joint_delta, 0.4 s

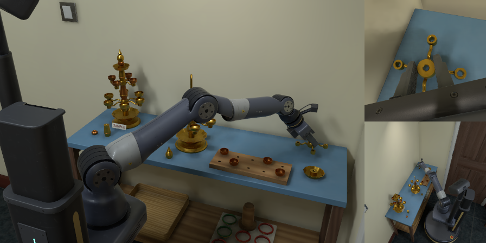R joints 44 72 24 -13 44 20, 620 -590 50, 35 -56 -75, -85 -53 0, 29. Torso joints 329. Base. Camera -704 -574 774, 83 33 -46, 36 -93 -1

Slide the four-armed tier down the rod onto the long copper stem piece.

R493335694589453365471 B500500500
